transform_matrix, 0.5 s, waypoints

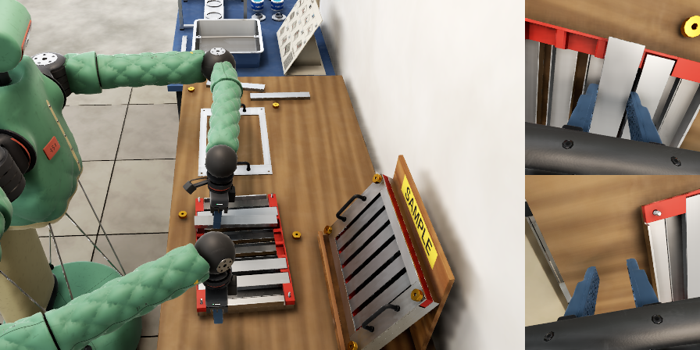R 662 -517 106, 0 0 -100, -7 100 0, 35. L 633 -181 66, -10 -6 -99, -11 99 -4, 36. Base. Camera 746 -1233 1154, 1 75 -66, 100 0 2
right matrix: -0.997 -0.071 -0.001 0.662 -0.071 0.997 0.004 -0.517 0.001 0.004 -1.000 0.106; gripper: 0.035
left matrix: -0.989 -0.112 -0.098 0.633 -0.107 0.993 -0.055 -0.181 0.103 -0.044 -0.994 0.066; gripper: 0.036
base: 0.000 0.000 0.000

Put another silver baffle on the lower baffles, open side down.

right matrix: -0.997 -0.071 -0.001 0.661 -0.071 0.997 0.004 -0.517 0.000 0.004 -1.000 0.106
left matrix: -0.989 -0.111 -0.095 0.642 -0.109 0.994 -0.018 -0.183 0.096 -0.008 -0.995 0.054; gripper: 0.027
